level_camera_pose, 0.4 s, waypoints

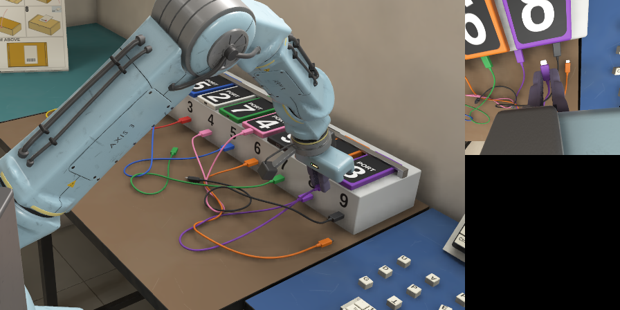R 188 579 1001, 26 94 23, 64 0 -76, 11. Base. Camera 679, 3 47 88, 100 -6 0
R547645500526594523564500424011 B500500500

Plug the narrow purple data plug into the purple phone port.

R550644502527594522563500422000
